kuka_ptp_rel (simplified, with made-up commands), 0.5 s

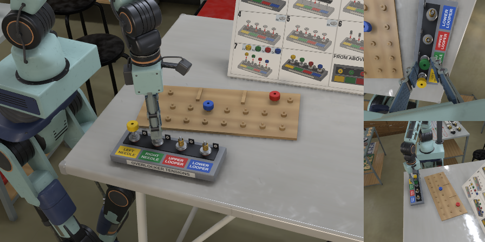R joints -15 19 -34 112 14 53 124, 449 -98 86, 0 0 -100, 51 -86 0, 35. Torso joints 397. Base. Camera 1003 -885 870, -40 66 -63, 88 46 -8

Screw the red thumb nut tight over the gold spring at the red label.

PTP_REL {A1 -0.76, A2 -1.73, A3 0.02, A4 -1.92, A5 -1.70, A6 3.17, A7 -0.36}
